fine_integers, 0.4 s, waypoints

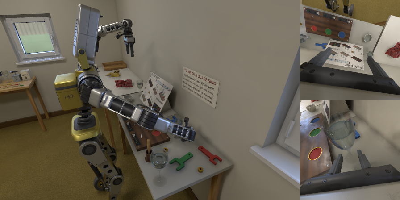R 534 -252 50, 20 79 -57, 97 -25 0, 45. L 382 244 503, 0 0 -100, 0 100 0, 110. Base. Camera 57 -980 746, 32 83 -46, 92 -38 -5
53364,-25177,5015,-18796,-14494,-9760,4538,38199,24413,50297,8,-31416,3,11000,0,0,0

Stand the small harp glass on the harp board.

53938,-23250,3615,-18819,-14497,-9787,4538,38119,24488,50302,4,-31414,6,11000,-1,1,-3
